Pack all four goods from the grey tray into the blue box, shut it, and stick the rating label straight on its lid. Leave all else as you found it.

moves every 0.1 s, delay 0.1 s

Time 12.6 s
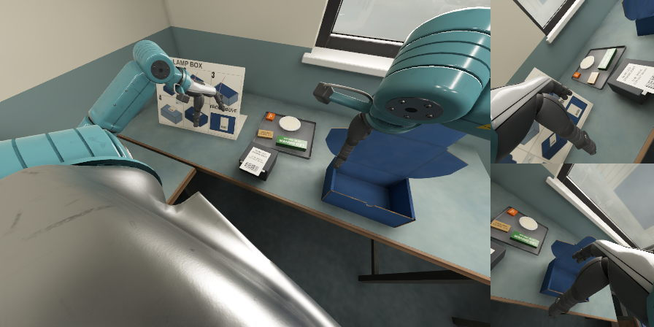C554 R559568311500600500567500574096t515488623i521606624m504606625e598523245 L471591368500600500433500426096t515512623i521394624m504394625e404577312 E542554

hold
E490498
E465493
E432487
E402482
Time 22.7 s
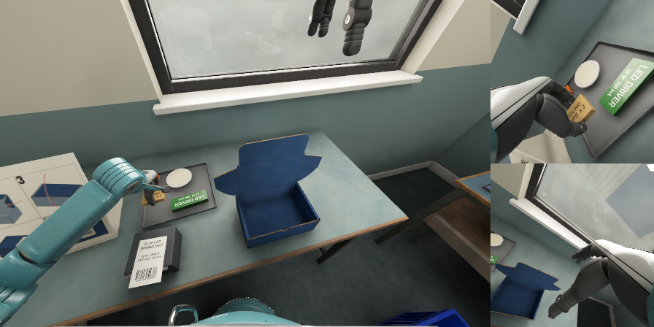C546 R529510316500600500500500600096t515488623i521606624m504606625e595490277 L425619328486598489523493403041t515481624i521424625m504426625e392592256 E500546

L522466491495518495500t500490498i499503500m501506499
L523469490495518494500t500489498
L524470490496519494500i499504499m500507498e497487515
L525472490497519494500m500508498e493480516
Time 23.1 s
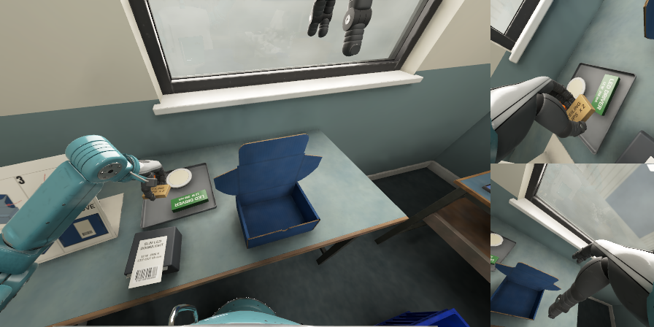C546 R529510316500600500500500600096t515488623i521606624m504606625e595490277 L434605324491599486495485401040t515480624i521424625m504425626e390588262 E500546

L526473490497518494500e491476516
L528474489498518494500e493476516
L530476489499519494500e499483516
L533478490499519494500e508493518
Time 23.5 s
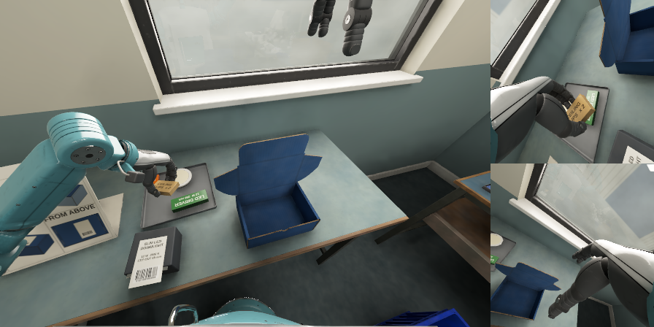C546 R529510316500600500500500600096t515488623i521606624m504606625e595490277 L446593319494599485466484407040t515480624i520424625m504426625e388578269 E500546

L537480490500518494500e514497520
L541483491502518494500e514493521
L544487491503519495500e517495522
L547493493504519496500
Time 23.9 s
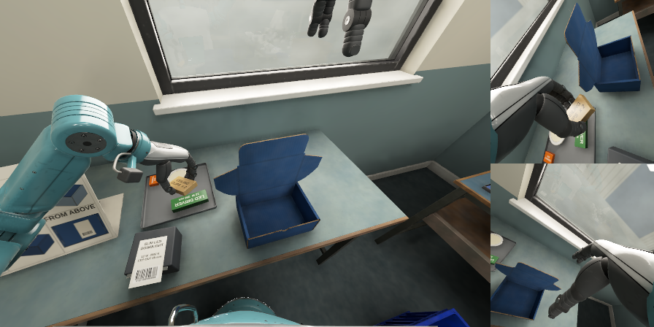C546 R529510317500600500500500600096t515488623i521606624m504606625e595490277 L463586315498599488441489420040t515480624i520424625m504426625e392575277 E500546

L551499495505518497500
L554507498507517498500
L554513501508517499500
L552520504508516501500
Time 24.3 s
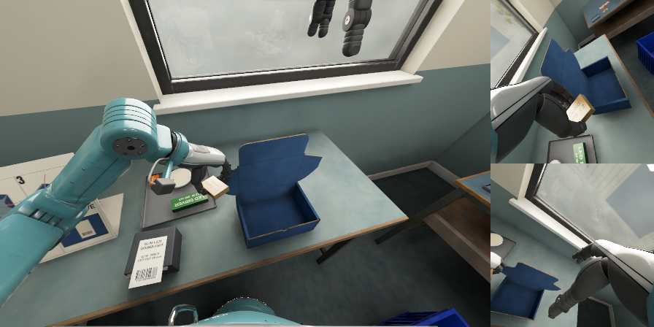C546 R529510317500600500500500600096t515488623i521606624m504606625e595490277 L485586314499600497421497438040t515480624i520424625m504426625e405577287 E500546

L550526507509514502500
L546531509509513502500
L541536511508512503500
L535540513507510503500
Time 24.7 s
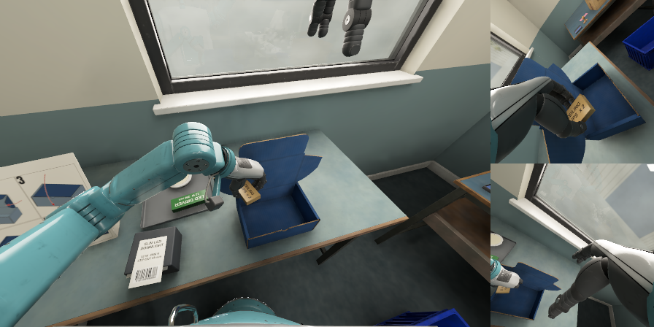C546 R529510317500600500500500600096t515488623i521606624m504606625e595490277 L505598317496599509410500456040t515480624i520424625m504426625e420582291 E500546

L527541514507508503500
L516538513505505502500
L507532511502503501500
L502520506
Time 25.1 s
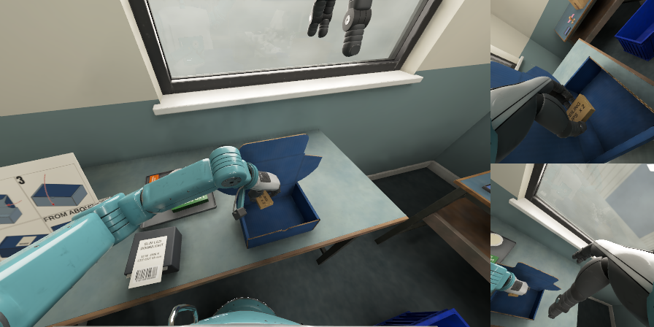C546 R529510317500600500500500600096t515488623i521606624m504606625e595490277 L515614323493598518406499466040t515480624i520424625m504426625e429586291 E500546

Lt499490498i500503500
hold
hold
L500519503
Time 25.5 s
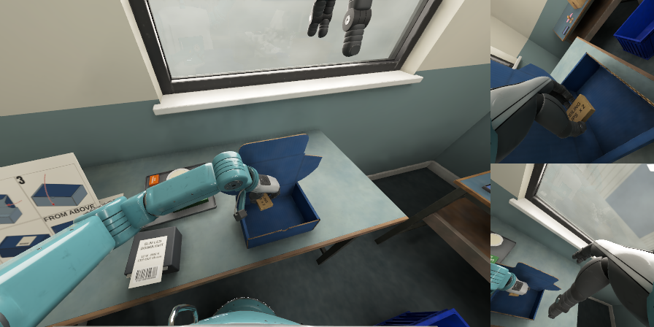C546 R529510317500600500500500600096t515488623i521606624m504606625e595490277 L516617324493598518406499466040t515480624i521424625m504426625e429588290 E500546

L500537506
L499544505
L499540502
L500532500
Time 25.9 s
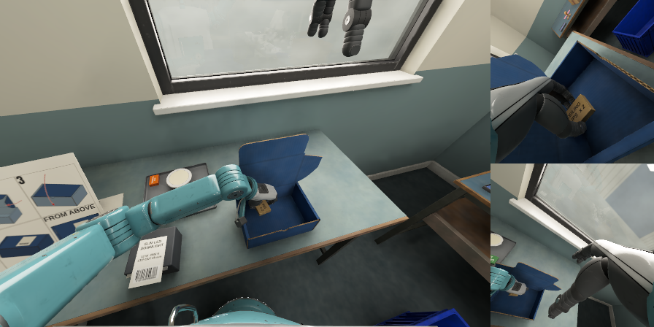C546 R529510317500600500500500600096t515488623i521606624m504606625e595490277 L516632326493598517406499466040t515480624i521424625m504426625e429592286 E500546

L500523499
L500514500
L500508500t499493499i500502500m500505499
Lt500498500i500501500m500502500
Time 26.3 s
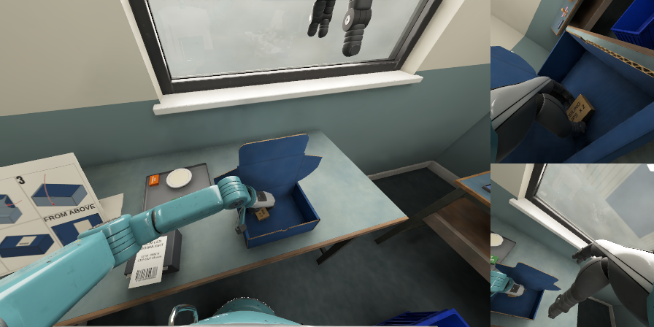C546 R529510317500600500500500600096t515488623i521606624m504606625e595490277 L516640326493598518406500466040t515480624i521424625m504426625e430595283 E500546

Lt500501500i500499500m500499500
Lt500501500m500499500
Lt500501500i500497500m500498500
Lt500502500i500497500m500498500
Lt500506500i500493500m500493500
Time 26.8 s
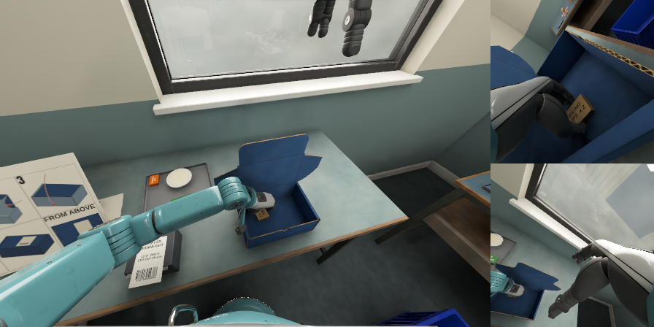C546 R529510317500600500500500600096t515488623i521606624m504606625e595490277 L516641326493598518406500466044t515483624i521423625m504424626e430595283 E500546

Li500492500
Li501492500
Li501494500
hold
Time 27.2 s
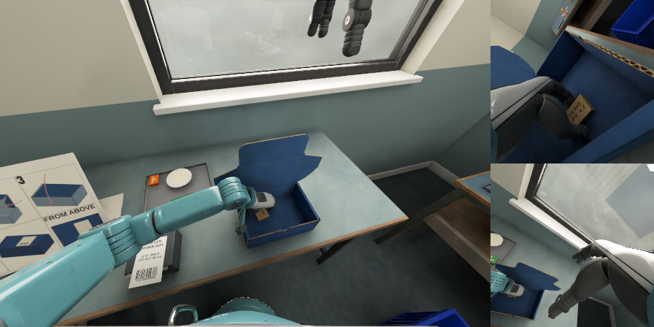C546 R529510317500600500500500600096t515488623i521606624m504606625e595490277 L516641326493598518406500466056t515488624i521416625m504418626e430595283 E500546

hold
hold
L501482500i500501500
L502464498500502500500i500501501
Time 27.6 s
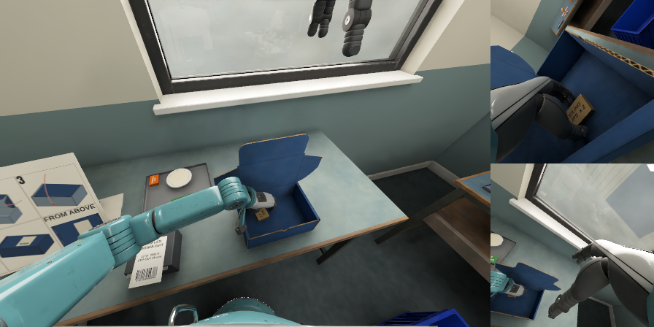C546 R529510317500600500500500600096t515488623i521606624m504606625e595490277 L516640326493598517406499466059t515488624i521413625m504417626e430595283 E500546

L503452496500508500500i500504500
L502449493500515500500i500504500
L499449489500518500500i500504500
L496453487500519500500t500501500i500501500
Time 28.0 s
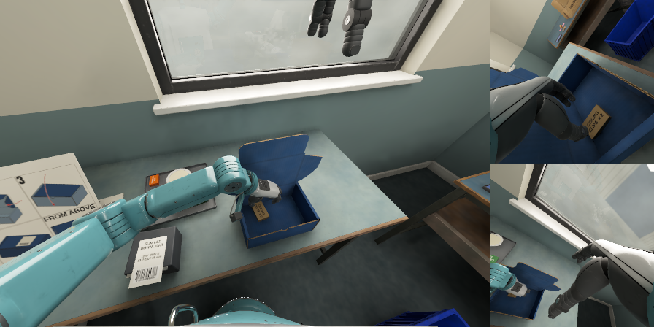C546 R529510317500600500500500600096t515488623i521606624m504606625e595490277 L517620323496598519402500481057t515489624i521416625m504417626e428589289 E500546

L490458485500519500500
L484463484500519500500t500502500i500498500m500498499
L477470484500519500500
L472475486500519500500t500502500i500498500m500498500
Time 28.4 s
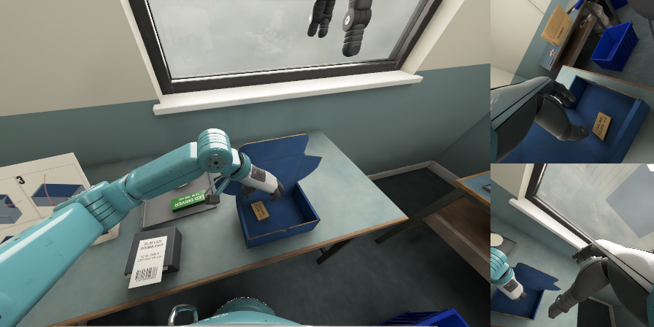C546 R529510317500600500500500600096t515488623i521606624m504606625e595490277 L512603317502598520400500509058t515490624i521416625m504416625e424580294 E500546

L467483489499519500500t500502500m500498500
L463490492499519500500t500503500i500498500m500498500
L460498497500519500500m500498500
L459503501500519500500i500498500
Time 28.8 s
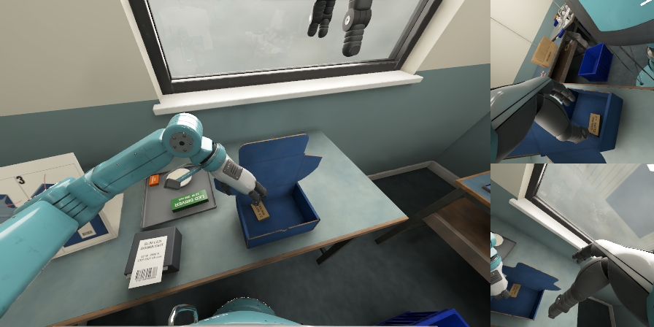C546 R529510317500600500500500600096t515488623i521606624m504606625e595490277 L498596312508598519407500536063t515492624i521414625m504414625e413575292 E500546

L460507504500519500500t500502500i500498500m500498500
L461510507500519500500t500502500i500498500m500498500
L461513511500519500500t500503500i500498500m500498500
L461515514500519500500i500498500m500498500
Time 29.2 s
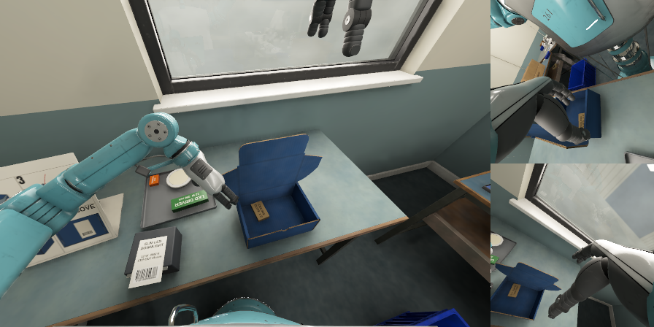C546 R529510317500600500500500600096t515488623i521606624m504606625e595490277 L481599314513598517421501561067t515494624i522412625m504412625e403574287 E500546

L462518517501519499500i500498500m500498500
L462520519501519499500
L462523523501519500500
L463525526501519500500
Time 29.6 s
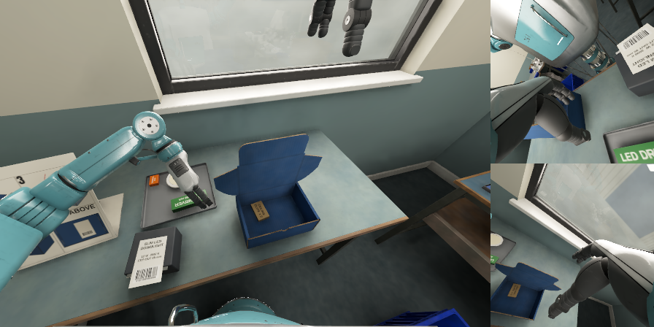C546 R529510317500600500500500600096t515488623i521606624m504606625e595490277 L464607322519597512441502580071t515496624i522410625m504410625e399573285 E500546

L466528528502517500500
L469529528502514500500
L475526525501510501500
L482523519501505501500
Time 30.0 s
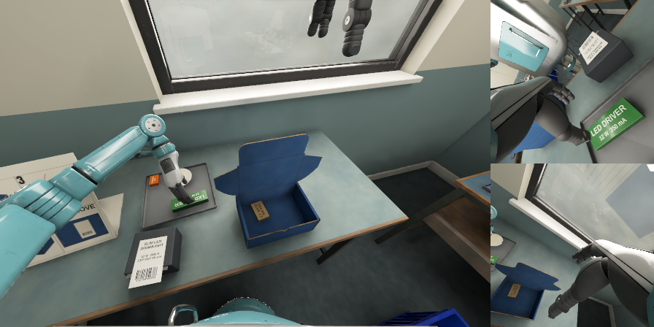C546 R529510317500600500500500600096t515488623i521606624m504606625e595490277 L450619333523597508461501592071t515496624i522410625m504410625e404572289 E500546

L491514511
hold
hold
hold
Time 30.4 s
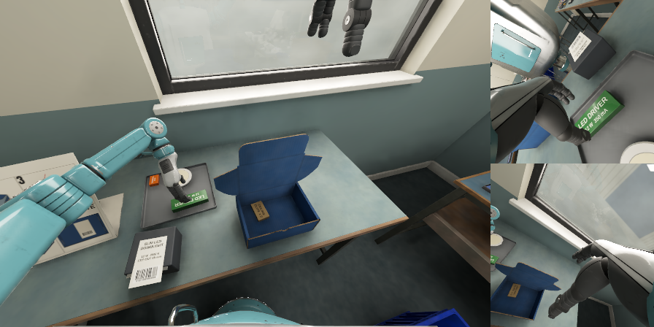C546 R529510317500600500500500600096t515488623i521606624m504606625e595490277 L447624337523597509463501593071t515496624i522410625m504410625e408572292 E500546

L500514501t500498500i500502500m500502500
L500527501t501495500i499503500
L501530500t500497500
L500526500t500498500i500502500
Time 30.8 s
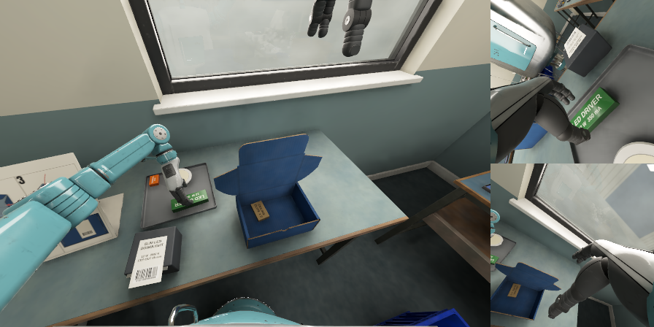C546 R529510317500600500500500600096t515488623i521606624m504606625e595490277 L447631337523597509463500593066t515493624i521412625m504411625e410574292 E500546

L500523500t500494500i500504500m500503500
L500519500t500499500i500501500m501500500
L501511500t500495500i500503500m500502500
Lt500502500i500501500m500502500
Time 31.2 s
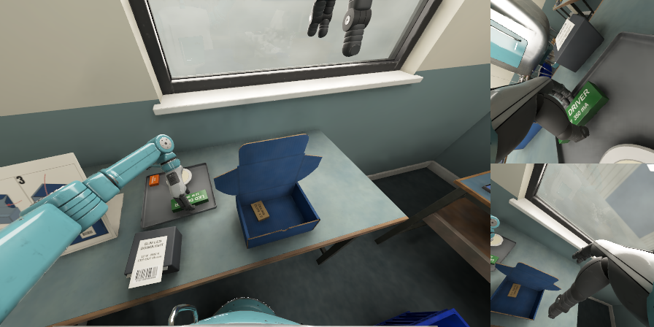C546 R529510317500600500500500600096t515488623i521606624m504606625e595490277 L447640337523597509463500593061t515490624i521415625m504413625e414577292 E500546

Li500501500
Lt500498500i500503500m500502500
Lt500495500i500505500m500507500
Li500505500m500510500
Lt500496500i500505500m500505500
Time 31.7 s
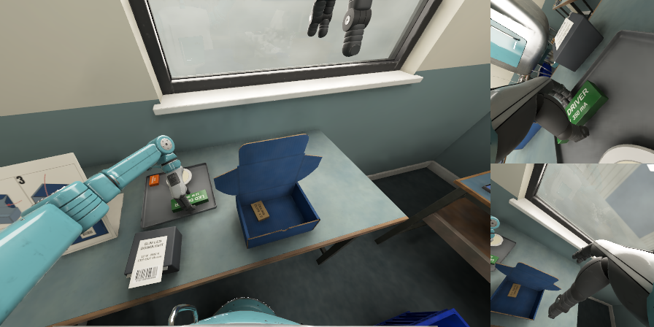C546 R529510317500600500500500600096t515488623i521606624m504606625e595490277 L447640337523597509463500593056t515488624i521418625m504416625e414577292 E500546

Lt500496500i500505500m500505500
Lt500496500m500499500
Lt500501500i500501500m500501500
Lt500496500i500502500m500501500
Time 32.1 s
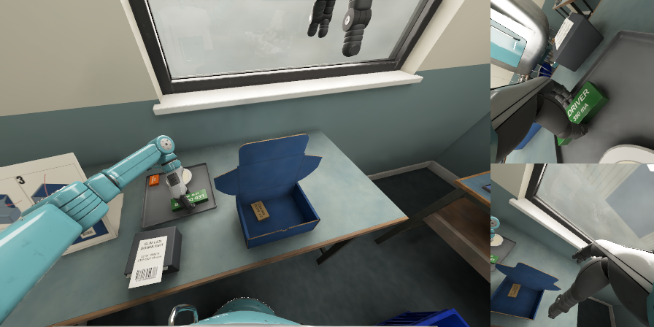C546 R529510317500600500500500600096t515488623i521606624m504606625e595490277 L447640337523597509463500593046t515484624i521423625m504423625e414577292 E500546

Lt501492499i500505499m500503499
Lt501490499i500506499m500503499
Lm500503499
Lt500490498i500507499m500505499
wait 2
L500487495e487495497
L500473488500499500500
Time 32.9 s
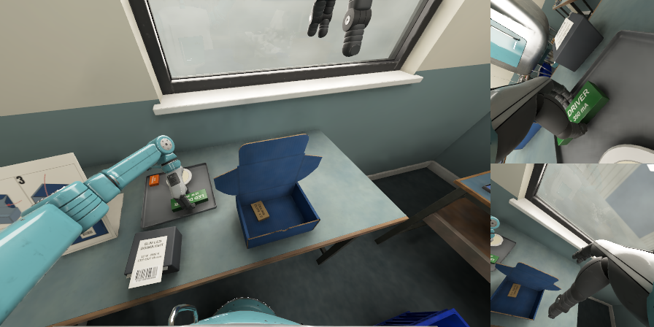C546 R529510317500600500500500600096t515488623i521606624m504606625e595490277 L447640337523597509463500593043t515483624i521425625m504424625e414577292 E500546

L501463479499494500500
L504460471498490500500
L507459466498487500500
L511459466497485500500t501491499
